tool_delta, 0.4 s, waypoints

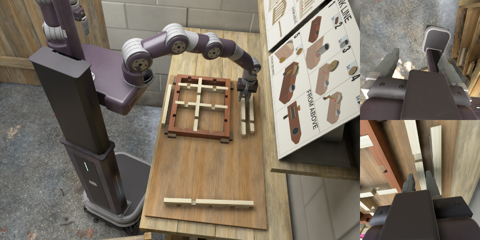R 351 1224 1123, 0 100 0, 99 0 -11, 28. L -495 1001 1378, 0 100 1, 90 1 -44, 94. Base. Camera 1302, 2 78 62, 100 -2 0

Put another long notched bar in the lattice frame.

R500502533499500500500 L500500500
